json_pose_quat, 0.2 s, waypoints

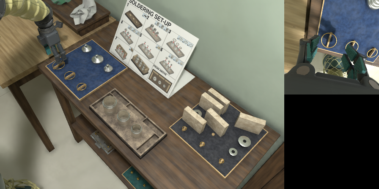R 689 175 97, 0 -1 -100, -17 -99 1, 73. Camera 199 -687 977, 49 36 -79, 60 -80 0
{"arm": {"position": [0.689, 0.175, 0.097], "rotation": [0.003, 0.996, -0.084, 0.000], "gripper": 0.073}}

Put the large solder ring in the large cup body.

{"arm": {"position": [0.690, 0.183, 0.070], "rotation": [-0.001, 0.996, -0.084, 0.002]}}
